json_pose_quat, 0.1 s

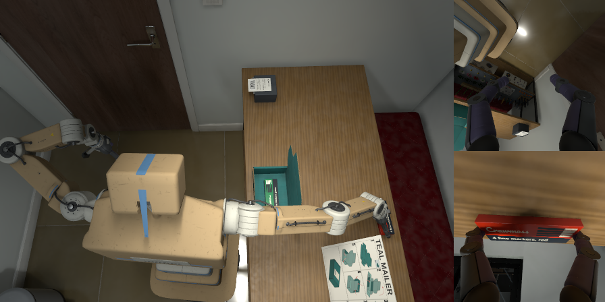R 168 -877 11, 8 -48 -87, 99 16 0, 126, tips 0 -81 142, 0 80 142. L 319 296 196, 15 -15 -98, 71 71 0, 72, tips 0 45 146, 0 -44 147. Base. Camera -198 -256 1501, 39 6 -92, 9 -100 -3
{"right": {"position": [0.168, -0.877, 0.011], "rotation": [0.190, 0.627, 0.738, -0.163], "gripper": 0.126, "thumb": [0.000, -0.081, 0.142], "index": [0.000, 0.080, 0.142]}, "left": {"position": [0.319, 0.296, 0.196], "rotation": [0.096, 0.382, 0.918, -0.040], "gripper": 0.072, "thumb": [0.000, 0.045, 0.146], "index": [0.000, -0.044, 0.147]}, "base": [0.000, 0.000, 0.000]}

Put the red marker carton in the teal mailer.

{"right": {"position": [0.169, -0.876, 0.022], "thumb": [0.000, -0.067, 0.148], "index": [0.000, 0.059, 0.149]}, "left": {"thumb": [0.000, 0.044, 0.146], "index": [0.000, -0.045, 0.147]}}
